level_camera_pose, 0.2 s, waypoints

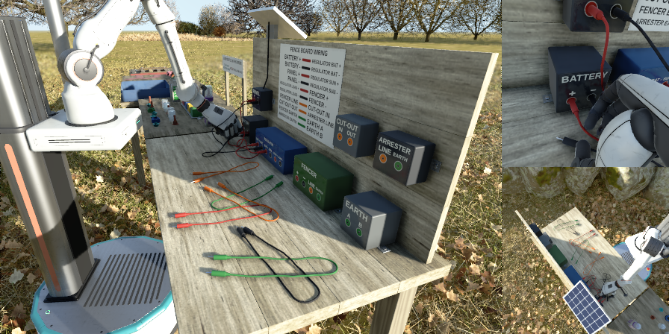R -103 467 1387, 12 91 40, 96 1 -29, 8, tips 24 45 154, 25 89 157, 9 61 105, -14 57 94, -30 56 84. Base. Camera 495, 0 42 91, 100 0 0
R474617597512591540596501471008t500500500i500500500m500500500r500500500l500500500 B500500500

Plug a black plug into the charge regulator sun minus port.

R474622601514591540594501466008i500499500r500500499
